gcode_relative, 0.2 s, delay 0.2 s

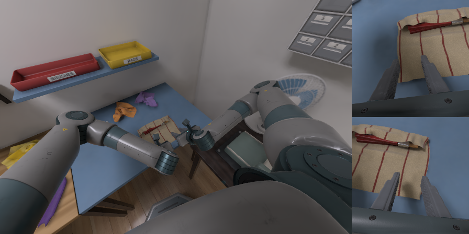R 491 -190 48, 71 15 -69, 21 -98 0, 45. L 459 -24 49, 70 14 -70, 20 -98 0, 45. Base. Head -23 49. Camera 127 -32 650, 60 -25 -76, -38 -92 0

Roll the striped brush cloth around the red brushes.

T1 G91 G1 X-1.4 Y0.0 Z-5.0
T2 G91 G1 X-0.7 Y-0.7 Z-4.9
